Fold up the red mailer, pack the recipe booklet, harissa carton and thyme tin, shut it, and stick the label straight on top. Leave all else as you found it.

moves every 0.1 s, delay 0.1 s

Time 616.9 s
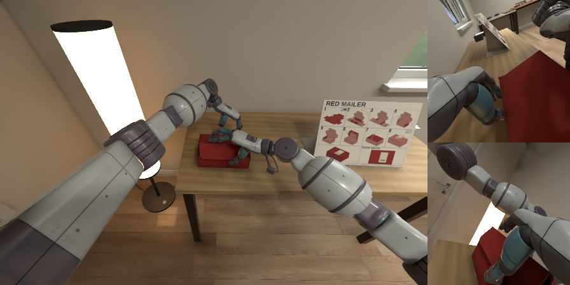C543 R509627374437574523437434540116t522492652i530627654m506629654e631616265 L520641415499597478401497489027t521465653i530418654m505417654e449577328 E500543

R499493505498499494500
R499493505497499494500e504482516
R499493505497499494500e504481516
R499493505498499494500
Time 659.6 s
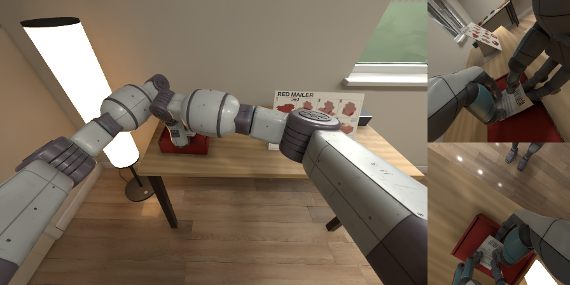C543 R466629403506558582499582442021t522537653i530578655m506580656e559569331 L467634421498600505400498490029t522467654i530417654m505417654e402582317 E500543

R499501493 Lt501501500i500499501
R499501493m500501499
R499501494 Li500498501
Rm500500499 Lt499500500
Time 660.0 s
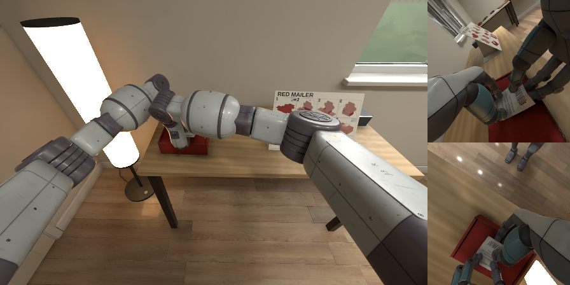C543 R466629401506557582499582443021t522538653i530578655m506580656e560570330 L467634421498600505400498491029t523468654i531419654m505417654e402582317 E500543

Rm500500499 Li499496501
Rm500499499
Lt498500499i499495501
Rm500499500
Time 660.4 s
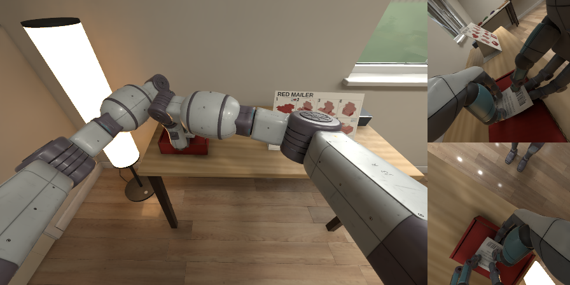C543 R466629400506558582500582442021t522538653i530578655m506580654e560570331 L467634421498600505400499491029t522467654i530419654m505417654e402583317 E500543

R500500498
R500500493
R500499488 Li499494501
R499499484
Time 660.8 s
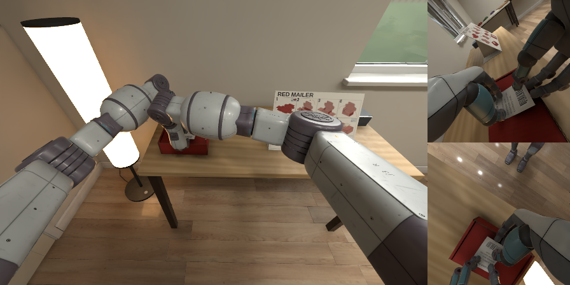C543 R466629398506558582500582442021t522538653i530578655m506579654e561570330 L467634421498600505400499491029t521467653i530418654m505417654e402583317 E500543

R499497480 L500505495
R499496476 L500506488501499500500i500494501
R499493470e508497500 L499506482
R498490463 L498506480500499501500
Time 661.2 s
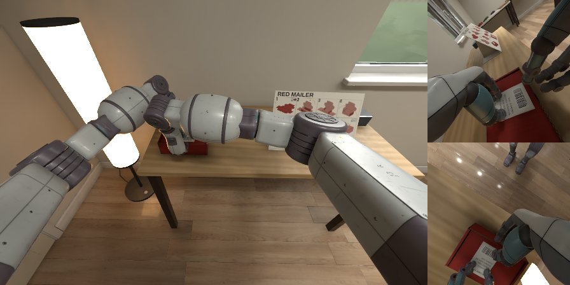C543 R466627388506558582500582442021t522538653i530578655m506579654e563570330 L467634418499600506401499490031t521467653i529416655m505417654e400584315 E500543

R498488460 L499507480499499501500
R499488459 L499507481i501499501
R499488459 L499507481499499500500
R498488461 L498507481i502500500e483504488
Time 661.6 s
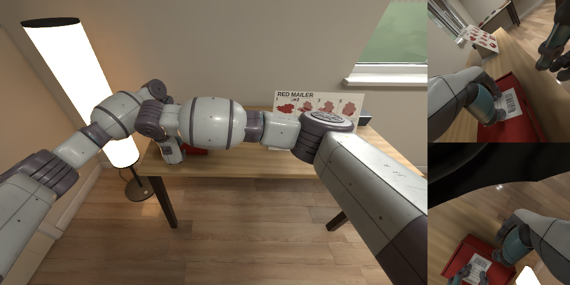C543 R465622371506557582500582443021t522538653i530578655m506579654e567570330 L466634411499600506401500488032t521467653i529413655m505417654e392587310 E500543

R498492474 L498507481i502501500
L497507481499500501500
L499507487i501502500
R500501502 L499506495
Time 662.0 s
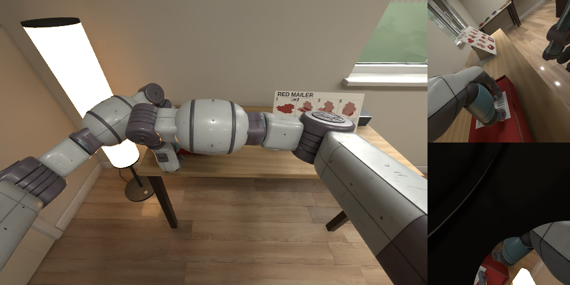C543 R465619362506557582500582443021t522538653i530578655m506579654e567570330 L466635403499600506401500487031t521467653i530415655m505417654e386588305 E500543

R500501501500500500500
Li500501500
R502500500t500498500i500502500m500502500 L499504499t500503500i500499500m500497500
R516498501t500494500i500506500m500505500 L498494499t500506500i500494500m500494500
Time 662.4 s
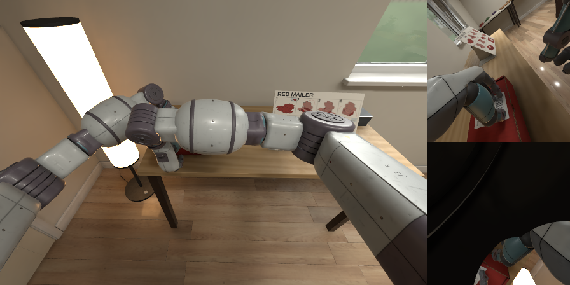C543 R465619362506557582500582443021t522538653i530578655m506579654e567570330 L466635403500600505401500487031t521467653i530416655m505417654e385589304 E500543

R532496503t500491500i500509500m500508500 L496482498t500509500i500490500m500491500
R543494503t500490500i500511500m500510500 L488471495t501510501i500488500m500490500
R546493502t500489500i500511500m500511500 L477468490t501511501i500490500m500489500
R545494502t500489500i500511500m500511500e544492490 L467470487t500511500i500491500m500489500
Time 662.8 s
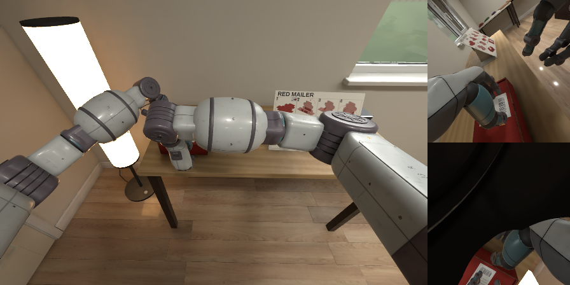C543 R478617363505557582500582443041t521528653i530589655m506589654e578569328 L462627401498600505401499487052t521478653i530404655m505406654e382586304 E500543

R543494502t500488500i500511500m500511500 L463472486t500508500
R543495503t500490500i500509500m500509500 L462474486e473485484
R544495503 L463473486e474484484
R544495503 L463473486e476485484
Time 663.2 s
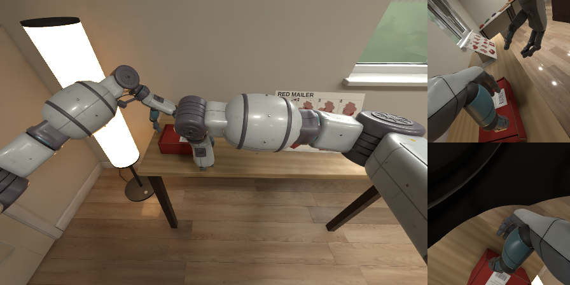C543 R497615364505557582500582443067t521514653i530602655m506602654e597566323 L447615395499600506401499487069t521487653i530397655m505397654e372581298 E500543

R544494502 L465474487e478487484
R544494502 L477483491
R542494502 L491494497
R528497503
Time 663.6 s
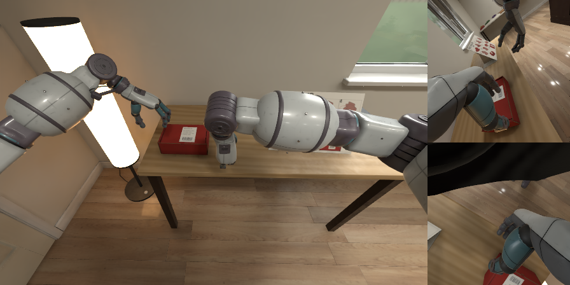C543 R515612365505557582500582442070t521513653i530603655m506603654e614563316 L436606391499600506401500487070t521487653i530397655m505397654e363575292 E500543

R512500502
hold
R498500500 L498501500
hold
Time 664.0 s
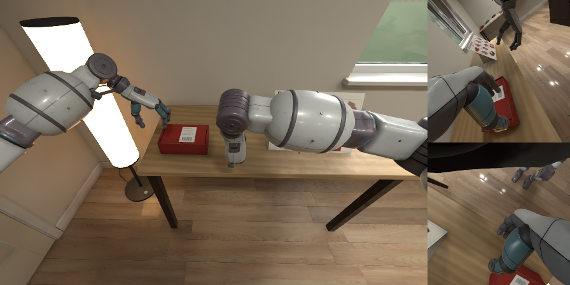C543 R520611365505558582500582442070t521513653i530603655m506603654e620562311 L436606391499600505401499487070t521487653i530397655m505397654e363575292 E500543

hold
R501500499 L502500500
L502499500
hold
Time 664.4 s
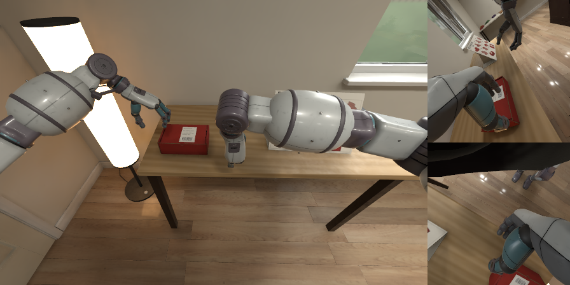C543 R520611365506558582500582442070t521513653i530603655m506603654e619562312 L436606391499600505401499487070t521487653i530397655m505397654e363575292 E500543

hold
hold
hold
R500500500
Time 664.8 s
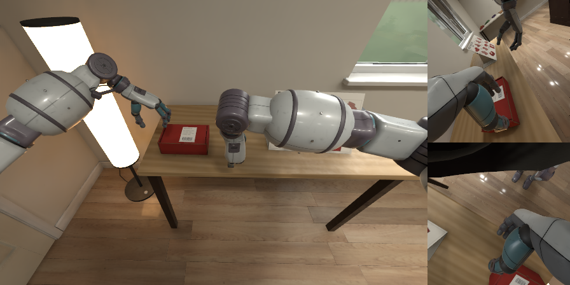C543 R520611365506558582500582442070t521513653i530603655m506603654e619562312 L436606391499600505401499487070t521487653i530397655m505397654e363575292 E500543

hold
hold
hold
hold
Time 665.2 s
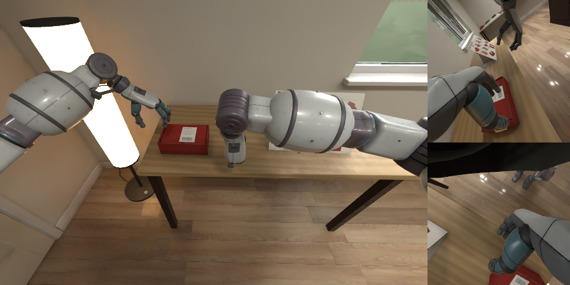C543 R520611365506558582500582442070t521513653i530603655m506603654e619562312 L436606391499600505401499487070t521487653i530397655m505397654e363575292 E500543

done
